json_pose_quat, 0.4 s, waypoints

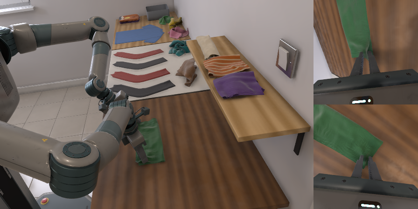R 576 -75 781, 16 7 -99, 39 -92 0, 18. L 557 163 784, 57 -5 -82, -82 0 -57, 17. Base. Camera 643 -810 1528, 2 83 -56, 99 -10 -11
{"right": {"position": [0.576, -0.075, 0.781], "rotation": [0.016, -0.976, -0.199, -0.084], "gripper": 0.018}, "left": {"position": [0.557, 0.163, 0.784], "rotation": [0.194, -0.668, 0.681, -0.229], "gripper": 0.017}, "base": [0.000, 0.000, 0.000]}

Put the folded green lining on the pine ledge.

{"right": {"position": [0.573, -0.078, 0.784], "rotation": [0.015, -0.976, -0.199, -0.087], "gripper": 0.026}, "left": {"position": [0.559, 0.164, 0.789], "rotation": [0.196, -0.667, 0.681, -0.231], "gripper": 0.022}}
